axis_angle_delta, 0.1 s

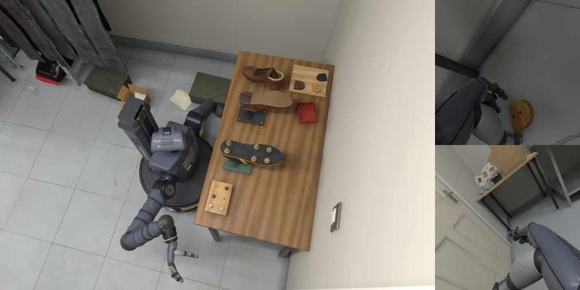R 394 -559 794, 94 -19 -29, -22 -97 -6, 96, tips 15 -12 123, 21 106 124, 4 106 125, -13 107 122, -28 104 102. L 440 439 39, -4 21 -98, -99 -16 0, 44, tips 15 -7 125, 15 -87 125, 6 -43 75, -10 -40 66, -21 -39 60. Base. Camera 646 -564 2378, -20 35 -92, 93 36 -7

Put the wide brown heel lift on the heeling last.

right position: 0.0 0.0 0.0; index: 0.0 0.0 0.0; middle: 0.0 0.0 0.0; ring: 0.0 0.0 0.0
left position: 0.1 0.1 -0.9; rotation: -0.22 -0.03 -0.98 5.1; gripper: 4.3; thumb: 0.0 0.0 0.0; index: 0.0 0.0 0.0; middle: 0.0 0.0 0.0; ring: 0.0 -0.1 0.0; little: 0.0 0.0 0.0
base: 0.0 0.0 0.0
